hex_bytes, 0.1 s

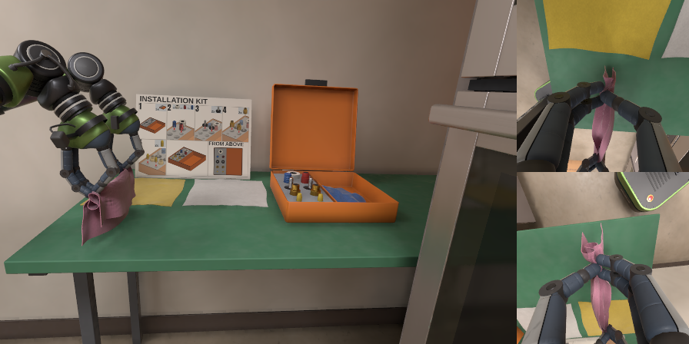R -327 215 567, -1 100 0, -100 -1 -8, 0, tips 0 -11 141, 12 -1 144, -12 -1 144. L -338 215 743, -2 100 0, 100 2 9, 0, tips 0 5 140, 12 -7 145, -12 -4 145. Base. Camera 343, 1 27 96, 100 -5 0

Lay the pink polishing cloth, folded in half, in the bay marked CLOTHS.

8217A77987FF800811FFF8008008008008008008008008007E486179E7F4809811FFF800800800800800800800800800800800800
